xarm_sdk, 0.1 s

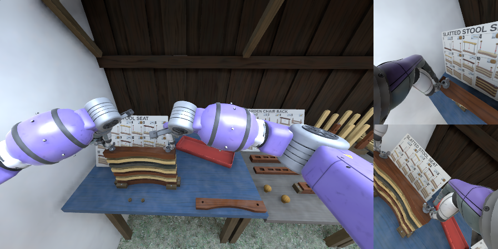R 486 83 1100, 8 3 -100, 92 39 9, 8, tips 15 30 124, 16 62 124, 7 43 74, -10 40 66. L 464 344 1100, 4 8 -100, -44 -89 -9, 0, tips 16 -38 122, 17 -55 123, 6 -44 73, -10 -40 65. Base. Head 2 33. Camera 101 3 1449, 84 3 -55, 4 -100 0
right.set_servo_cartesian([486.5, 82.6, 1100.3, 175.1, 0.0, 112.9])
right.set_gripper_position(67)
right.move_thumb(15.4, 30.2, 123.7)
right.move_index(15.9, 62.2, 124.4)
right.move_middle(6.6, 43.2, 73.9)
right.move_ring(-10.0, 40.2, 65.6)
left.set_servo_cartesian([464.1, 344.1, 1100.4, -175.0, 0.0, -26.4])
left.set_gripper_position(0)
left.move_thumb(15.8, -38.3, 121.6)
left.move_index(16.9, -55.2, 122.8)
left.move_middle(6.3, -43.6, 72.7)
left.move_ring(-9.9, -40.2, 64.5)
base.move(0.0, 0.0, 0.0)
head.move(2.0, 33.1)

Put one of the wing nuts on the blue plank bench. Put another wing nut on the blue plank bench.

right.set_servo_cartesian([486.6, 82.8, 1099.8, 175.1, 0.0, 112.9])
right.set_gripper_position(21)
right.move_thumb(15.4, 36.2, 122.7)
right.move_index(15.9, 57.2, 123.4)
right.move_middle(6.6, 43.2, 72.9)
right.move_ring(-10.0, 40.7, 65.8)
left.set_servo_cartesian([464.1, 344.0, 1099.8, -175.0, 0.0, -26.4])
left.set_gripper_position(102)
left.move_thumb(14.8, -27.3, 124.6)
left.move_index(14.9, -66.2, 125.8)
left.move_middle(6.3, -43.6, 75.0)
left.move_ring(-9.9, -40.2, 66.6)
base.move(0.1, 0.0, 0.0)
